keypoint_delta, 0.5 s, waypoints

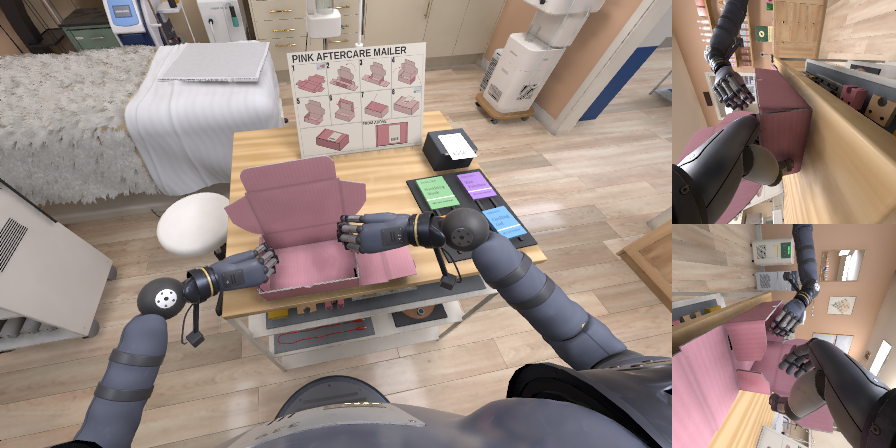R 46 491 334, -39 63 67, -90 -11 -41, 39, tips 15 20 124, 21 74 125, 4 74 125, -12 75 121, -28 77 109. L -169 572 306, 14 63 77, -98 17 4, 3, tips 15 -38 123, 21 -57 124, 3 -56 125, -13 -56 121, -28 -55 109. Base. Head -8 54. Camera 1482, 0 81 59, 100 0 0

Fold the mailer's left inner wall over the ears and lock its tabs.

R501501501503501501495500497t500499500i500500500m500500500r500500500l500500501 L501501501494499503510497501t500505501i500495500m500496501r500496500l500497500 B500500500
